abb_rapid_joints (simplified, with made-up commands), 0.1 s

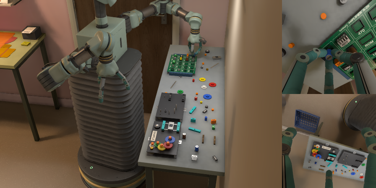R joints 170 77 -131 113 -135 164 53, 285 -443 321, 0 0 -100, 0 100 0, 142, tips 0 -82 147, 71 41 147, -71 41 147. L joints 97 72 -103 100 -120 99 -95, 443 456 57, 1 0 -100, -3 -100 0, 12, tips 0 14 146, 12 -7 147, -13 -8 146. Torso joints 342. Base. Camera 905 -1489 1164, -33 74 -59, 92 38 -4
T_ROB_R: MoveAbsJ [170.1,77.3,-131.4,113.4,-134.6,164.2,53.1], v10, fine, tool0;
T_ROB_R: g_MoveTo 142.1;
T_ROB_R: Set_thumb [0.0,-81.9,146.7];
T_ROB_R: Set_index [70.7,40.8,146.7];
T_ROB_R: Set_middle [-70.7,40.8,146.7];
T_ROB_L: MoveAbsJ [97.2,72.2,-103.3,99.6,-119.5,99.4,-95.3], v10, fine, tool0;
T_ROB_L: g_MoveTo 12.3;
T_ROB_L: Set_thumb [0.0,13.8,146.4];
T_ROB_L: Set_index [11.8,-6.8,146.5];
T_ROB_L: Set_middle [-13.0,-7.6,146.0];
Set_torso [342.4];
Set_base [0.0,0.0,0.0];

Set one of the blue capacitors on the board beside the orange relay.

T_ROB_R: Set_thumb [0.0,-81.8,146.7];
T_ROB_L: MoveAbsJ [96.5,71.6,-103.6,99.0,-119.5,99.3,-94.9], v30, fine, tool0;
T_ROB_L: g_MoveTo 0.0;
T_ROB_L: Set_thumb [0.0,8.9,144.4];
T_ROB_L: Set_index [4.8,-2.1,142.7];
T_ROB_L: Set_middle [-7.2,-4.6,143.2];
